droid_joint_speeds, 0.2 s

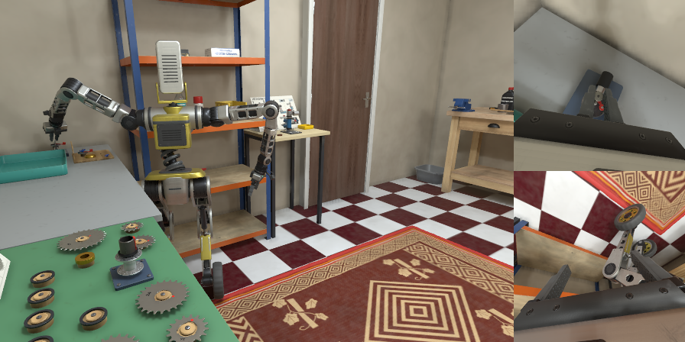R joints 57 110 -137 113 -43 10 -125, 62 -414 602, 14 32 -94, -91 41 0, 110. L joints 17 128 -60 88 -49 21 4, 302 729 918, 48 42 -77, 65 -76 0, 16. Torso joints 289. Base. Camera -1733 -201 1244, 95 -13 -28, -14 -99 -2

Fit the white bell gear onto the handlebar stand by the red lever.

[0.00, 0.00, 0.00, 0.00, 0.00, 0.00, 0.00, 0.00, 0.01, -0.02, -0.01, -0.02, 0.00, 0.00, -0.02, 1.00, 0.000, 0.000, 0.000, 0.00]
